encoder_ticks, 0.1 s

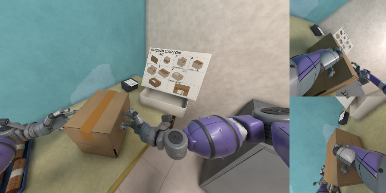R joints 88 51 -101 135 152 36 29, 404 51 198, 10 99 13, 88 -3 -48, 0, tips 54 91 67, 26 145 94, 6 33 82, -18 148 93. L joints 53 49 -26 63 142 -91 -2, 453 245 160, -54 -84 2, -84 54 8, 0, tips 55 -91 68, 26 -145 95, 6 -33 83, -18 -148 94. Torso joints 462. Base. Camera 158 -16 503, 78 -15 -60, -18 -98 0
3047,2627,897,3579,3781,2454,2382,0,54,91,67,26,145,94,6,33,82,-18,148,93,2655,2600,1747,2760,3664,1017,2031,0,55,-91,68,26,-145,95,6,-33,83,-18,-148,94,462,0,0,2048

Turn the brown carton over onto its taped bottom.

3183,2642,861,3599,3919,2409,2451,0,54,91,67,26,141,100,6,33,83,-19,142,99,2674,2663,1715,2852,3690,1067,2173,0,54,-91,68,28,-141,100,6,-33,83,-18,-144,98,463,0,0,2048
